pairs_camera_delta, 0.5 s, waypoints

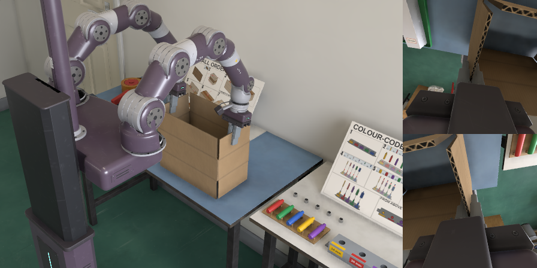R 113 24 1854, -13 90 42, 72 37 -58, 7. L -121 -100 2044, -13 90 42, 72 37 -59, 7. Base. Camera 2014, 0 -84 -54

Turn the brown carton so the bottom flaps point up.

R: position x=+0 y=+1 z=+0 rotation rx=+0.0 ry=+0.2 rz=-0.2 grip=+62 | L: position x=-1 y=+2 z=+2 rotation rx=+0.3 ry=-0.2 rz=+0.3 grip=+49 | base forward=+0 left=+0 turn_left=+0.0
